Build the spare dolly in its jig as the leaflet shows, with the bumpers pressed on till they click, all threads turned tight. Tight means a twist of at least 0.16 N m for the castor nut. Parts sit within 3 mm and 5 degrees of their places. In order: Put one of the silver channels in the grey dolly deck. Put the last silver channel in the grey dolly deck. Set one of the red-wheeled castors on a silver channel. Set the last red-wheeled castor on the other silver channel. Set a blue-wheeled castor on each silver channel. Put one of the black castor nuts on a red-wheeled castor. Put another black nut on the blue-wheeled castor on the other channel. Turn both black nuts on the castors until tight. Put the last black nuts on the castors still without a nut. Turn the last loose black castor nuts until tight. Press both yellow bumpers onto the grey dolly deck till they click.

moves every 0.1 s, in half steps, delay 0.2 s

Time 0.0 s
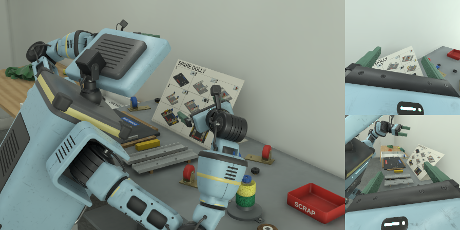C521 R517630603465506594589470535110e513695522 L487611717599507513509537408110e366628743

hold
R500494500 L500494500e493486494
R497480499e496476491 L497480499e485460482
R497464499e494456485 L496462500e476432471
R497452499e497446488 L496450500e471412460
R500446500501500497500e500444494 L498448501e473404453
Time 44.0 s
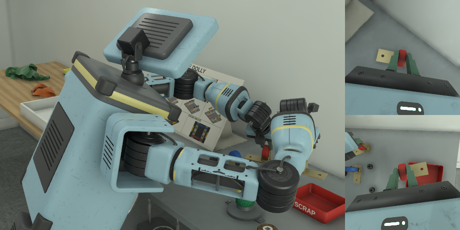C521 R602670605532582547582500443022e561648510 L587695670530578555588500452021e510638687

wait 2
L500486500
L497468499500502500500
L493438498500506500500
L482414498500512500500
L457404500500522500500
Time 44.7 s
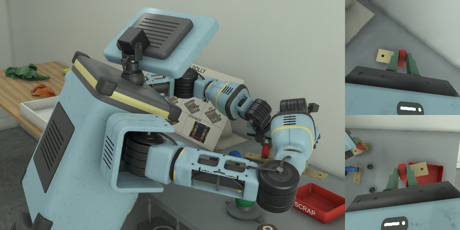C521 R602670605532582547582500443022e561648510 L587690670531578554587500451021e509635688

L427412501500530500500e446440575
L403430504500534500500
L388450505500536500500
L383464514500538500500
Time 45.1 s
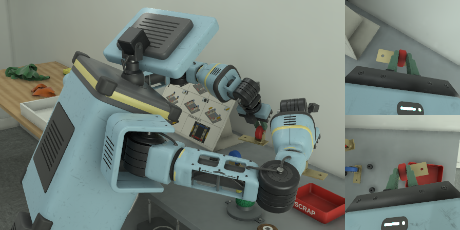C521 R602670605532582547582500443022e561648510 L576671670541578548577500436021e498623703

L384470528501538502500
L391470545501538502500e376494585
L397472560500538500500e356502578
L405472569500538500500e338514570
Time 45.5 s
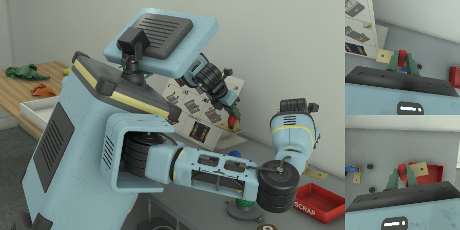C521 R602670605532582547582500443022e561648510 L551663674552578535555500417021e475621722

L410472576500538500500
L420472576500538500500
L433476571500536500500
L448480559500536500500
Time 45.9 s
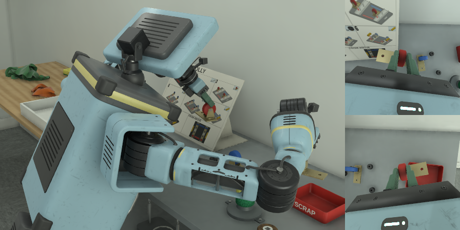C521 R602670605532582547582500443022e561648510 L531657690560578519529500404021e438626734

L460484546500534500500
L470488533502528499500
L479492523502520499500
L488496513500512500500
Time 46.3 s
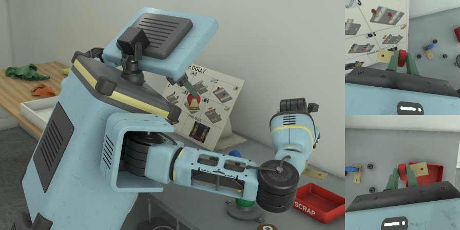C521 R602670605532582547582500443022e561648510 L520653702563578502504500400021e417633734

L496496506500506500500
L499496503
hold
hold
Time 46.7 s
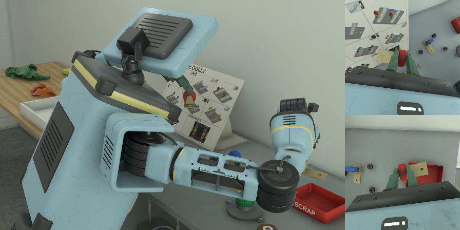C521 R602670605532582547582500443022e561648510 L518652705563578497496500400021e414634733

B499501500
B496504500
B492508500
B488512500
B484516500
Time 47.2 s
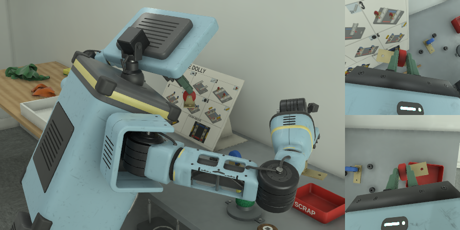C521 R601671605532582547582500443022e558648511 L517652705563578498496500400021e412634734

B481520500
B477524499
B474527499
B471530499
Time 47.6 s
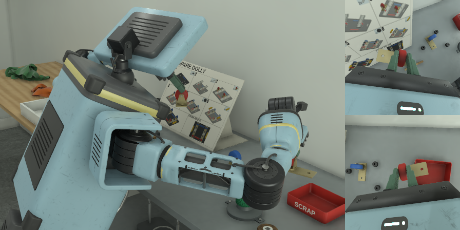C521 R592670610532582547582500443022e548648515 L507652709563578498496500400021e401634739

B469532500
B467534500
B466535500
B464537499
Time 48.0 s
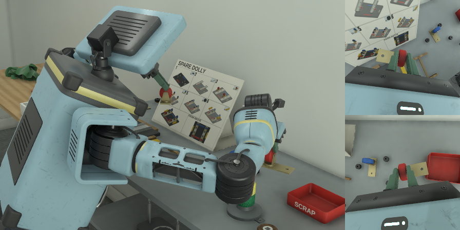C521 R574670617532582547582500443022e530648523 L490652717563578497496500400021e384634746

B463538499
B463538499
B464537499
B464537500
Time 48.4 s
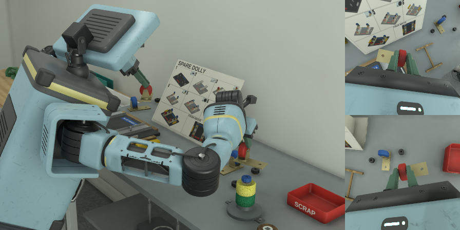C521 R553670626532582547582500443022e509648532 L469652726563578497496500400021e363634756

B465536500
B467535499
B469533499
B471530500
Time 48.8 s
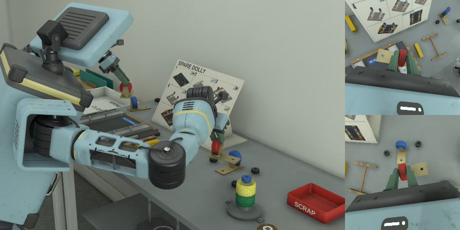C521 R533670634533582547582500443022e488648540 L449652735563578497495500400021e343634765

B473527500
B476524499
B480520499
B484517500
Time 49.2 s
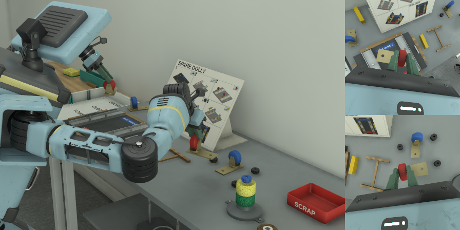C521 R516670641533582546582500443022e472648547 L433652742563578497495500400021e328634771

B487513500
L502500499 B491509500
B495505500
hold
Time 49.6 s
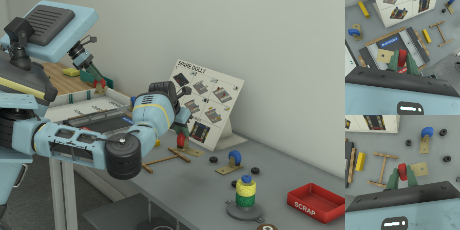C521 R508670645533582546582500443022e465648550 L424652746563578497495500400021e320634775

hold
hold
hold
hold
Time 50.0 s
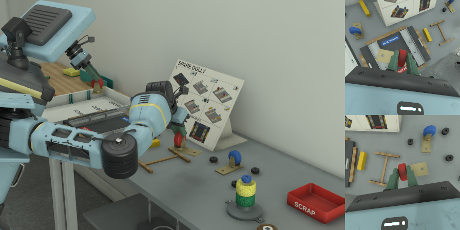C521 R507670645533582546582500443022e464648551 L423652746563578497495500400021e320634775

R488498509500494500500 L491506504500508500500
R476500520500486500500 L481514507500516500500
R453502540500476500500 L463528516500528500500
R431504555500466500500 L446542526500540500500
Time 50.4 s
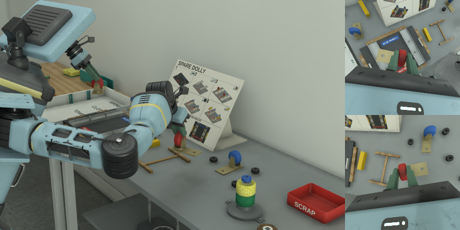C521 R505670647531582547584500445022e465648551 L422653746563578494491500400021e317635774

R414504570500460500500 L431552533499546498500
R406506578502458499500 L424558536499548498500
R401506582502456499500 L426558535502548499500
R400506580500458500500 L433550531502550499500
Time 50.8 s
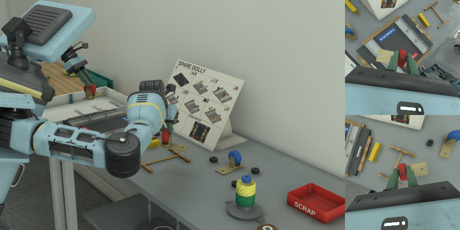C521 R490672660518582554595500469022e466650560 L410664752558577476462499407021e300641768

R400506580500458500500e508502570 L445542524502550499500e486512491
R402506579501458502500 L456534519502546499500
R402504579501458502500 L467522515502536499500
R403506576500458500500 L476516509500526500500
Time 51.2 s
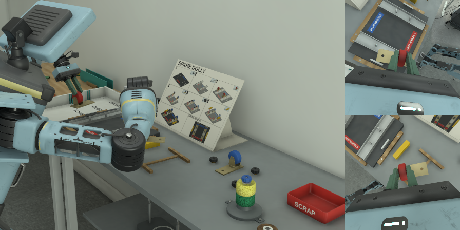C521 R468674678500582557600500501022e468652575 L396674759546578457432500427021e295643765

R407506571502458499500 L485510506500516500500
R417504562503458501500 L492504501500508500500
R430504551501458502500
R444502539500462500500 L500498500
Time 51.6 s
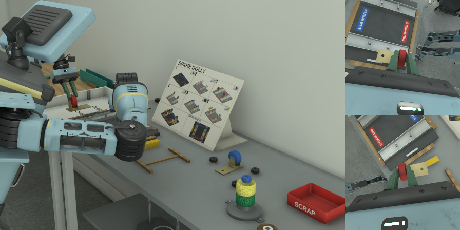C521 R447675694482582554595500532022e466653593 L391678761538578450420500440021e296643766

R462500528502470499500
R475500518502478499500
R485500510500486500500
R491498504500494500500
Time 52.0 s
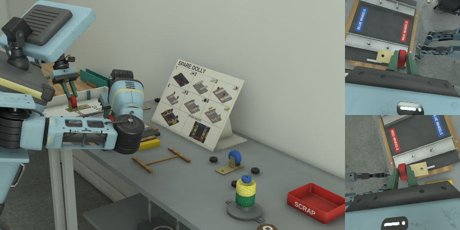C521 R436676702469582547583500556022e463654604 L391678761538578449420500440021e296643766

R496498501 L500498500500502500500
hold
hold
hold
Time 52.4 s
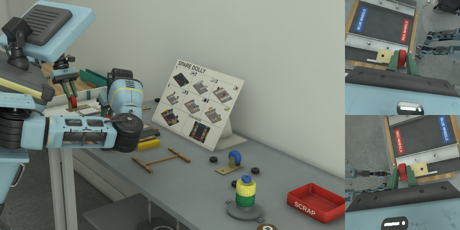C521 R435676703467582546580500559022e463654605 L391678761537578449419500441021e296642766

hold
hold
R499498498500498500500
hold
R500498500
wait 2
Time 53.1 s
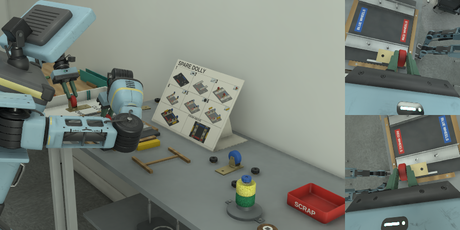C521 R435676703466582545580500560022e463654605 L391678761537578449419500441021e296642766

hold
L499498498
hold
hold
L500500500
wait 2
R496500506 L504500494
R488502513 L509502486
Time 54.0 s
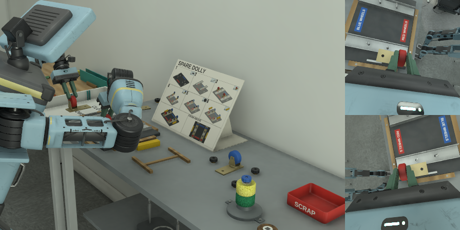C521 R435676703466582545580500560022e463654605 L391678761537578449419500441021e296642766

R477506524 L516504474502500499500
R471508531501502497500 L521506466
R473510530 L521510466502500499500
R478512526 L517512472
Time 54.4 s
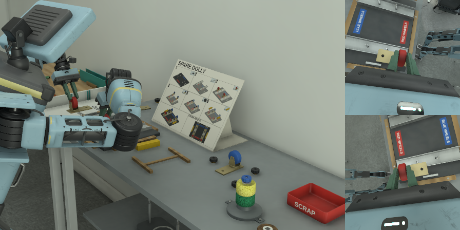C521 R431678707466582545580500560022e461654610 L394679757537578450419500441021e298642767

R485516517 L511514483
R492518507499500498500 L505514491500500500500
R498516501 L501514497
R498512501 L500514500
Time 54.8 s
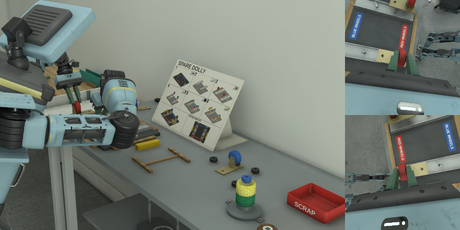C521 R427681712468583546580499559022e459655614 L397682751537578450419501441021e299641768

R500512500 L500512500
R500514500 L500512500
R499518498 L500516500
R499520498 L500520500
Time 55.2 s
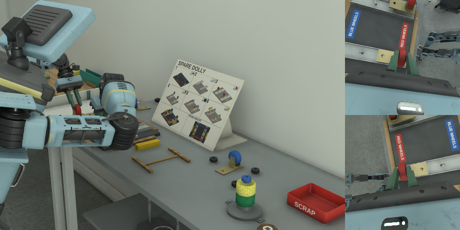C521 R427684712468583545580499559022e458657614 L397685751537578450419501441021e300641768

R500518500 L498520501
R500514500 L500516500
R499508498 L500508500
hold
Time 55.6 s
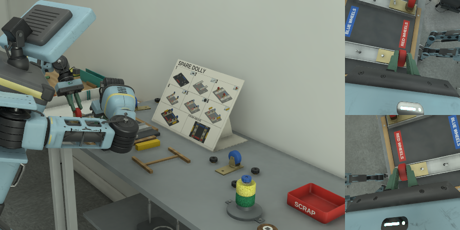C521 R427689712468583545580499559022e458659613 L397690751537578450419501441021e300641768

hold
R500500500500500500516 L500502500500500500516
R498498501 L498498501
R501490497 L496488501
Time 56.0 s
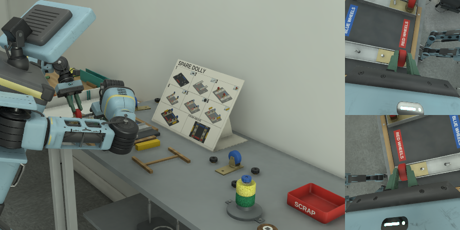C521 R427689712468583546580498559022e458659613 L397690751537578450419501441023e300641768

R506478493 L493474505e491506493
R519464482 L484450502503492501500e478510487
R531456469 L470434501503480501500e458512476
R550466452 L444452511501464502500
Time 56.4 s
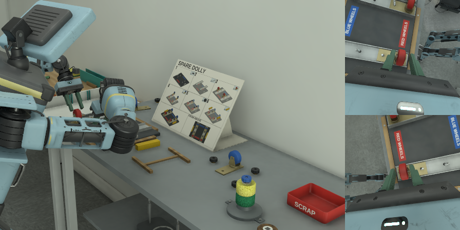C521 R428686711468583546580498559038e459657611 L396686752537578451420501440037e297642767

R564488438501498502500 L424482530501450504500
R568500437501496504500 L426498557501442504500
R562506444501494504500 L438500578501440504500e435514437
R553510455501494504500 L453500578500440504500e456512453
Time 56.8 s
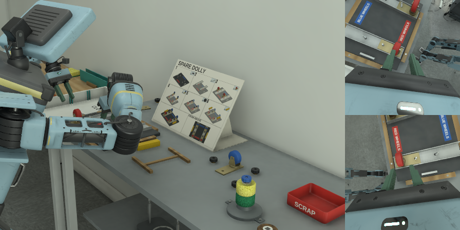C521 R439680700467582546580498560038e464656599 L383678757549580466442501419037e280645753

R540510465501494504500 L464502568500444504500
R528506474501496504500 L475502551501454504500
R521506481501498504500 L483500534501466502500
R512504491 L491500521501480502500
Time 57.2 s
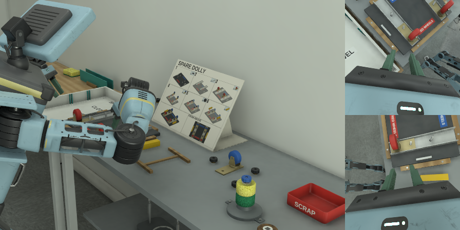C521 R450682691463581546577500563038e465659591 L374678773557581489481500402037e272646745

R505502496 L495500510501490502500
L497500503
hold
R500500500 L500500500
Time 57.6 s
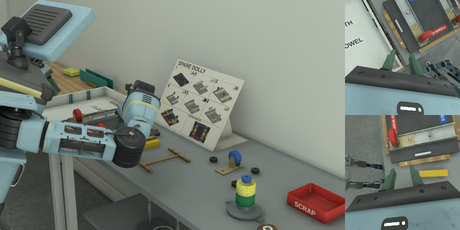C521 R452682689462580546577500564038e465659589 L372678776557582497495500400037e271645743

hold
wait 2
B503499500
B512497500
B525494500
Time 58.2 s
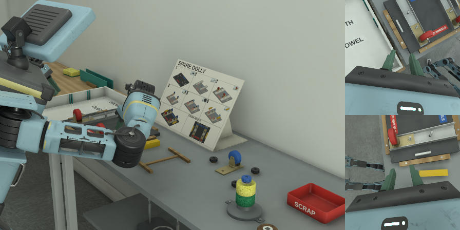C521 R452682689462580546577500564038e466659589 L372678776557582497495500400037e272645743

B538491500
B548489500
B555487500
B559486500
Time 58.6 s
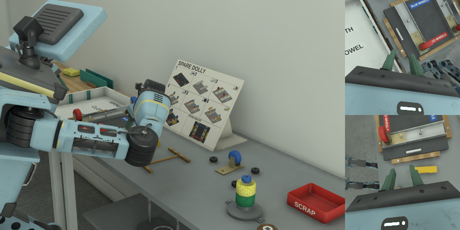C521 R467682691462580546577500564038e481659592 L387678779557582497495500400037e287645746

B560486500
B558486500
B552487500
B543490500
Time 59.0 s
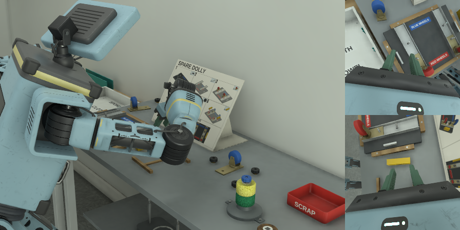C521 R494683695462580546577500564038e507659596 L414678783557582497495500400037e313645750

B533492500
B521495500
B508498500
hold
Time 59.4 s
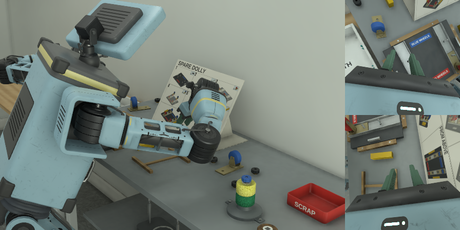C521 R510683697461580546577501564038e523659598 L430678785557582497495500400037e329645752

hold
R509498490500500500507 L503500503500490500507 B501500500
R526500479 L514502509500478500500
R547500460 L524502517500460500500
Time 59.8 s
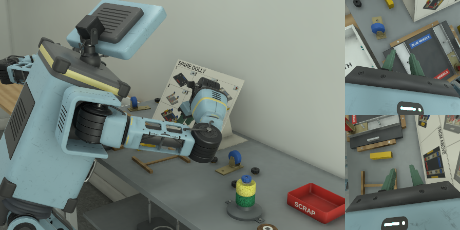C521 R510682696462580546577500564040e523659597 L429678786557582499498500400038e329645752

R560496440 L527500524499444498500e510484513
R573492424 L531500529501436497500e522488528
R588494416 L537502533501432497500e536490542
R593492414 L540502536501430497500e549488554
